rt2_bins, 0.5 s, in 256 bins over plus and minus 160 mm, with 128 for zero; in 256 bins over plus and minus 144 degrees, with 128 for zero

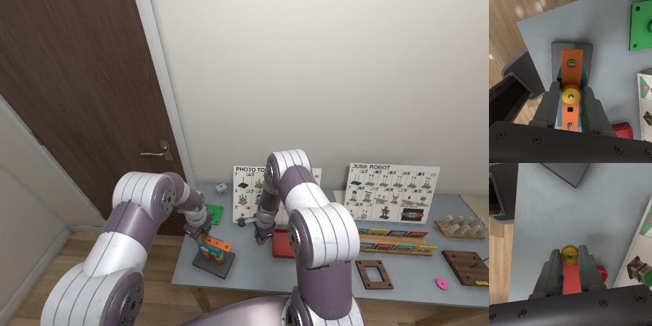R 398 -206 925, -2 10 -99, 100 6 -1, 25. L 445 16 983, -1 0 -100, 68 -74 -1, 32. Base. Head -17 43. Camera 23 -26 1742, 70 -21 -69, -29 -96 0

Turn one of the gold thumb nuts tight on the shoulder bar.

0 128 128 128 128 128 128 212 128 128 128 128 128 181 168 128 128 128 128 128
